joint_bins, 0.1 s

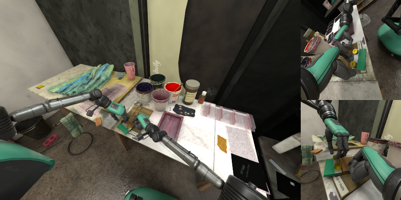R joints 40 -1 -70 60 65 1 -2, 470 261 33, 8 72 -69, 76 41 51, 0, tips 21 44 80, 17 51 125, 6 44 75, -10 40 66, -22 38 60. L joints 56 70 -73 84 119 -57 -86, 451 335 54, 2 0 -100, -16 99 0, 33, tips 14 -23 124, 24 -71 125, 6 -72 125, -10 -40 62, -22 -40 56. Torso joints 239. Base. Camera 139 25 595, 69 23 -69, 29 -96 -4

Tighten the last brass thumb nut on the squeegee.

128 128 128 128 128 128 128 0 128 128 128 128 128 128 128 128 128 128 128 128 128 128 128 125 137 125 143 116 153 165 90 128 128 128 128 128 128 128 128 128 128 128 128 128 128 128 128 128 128 128
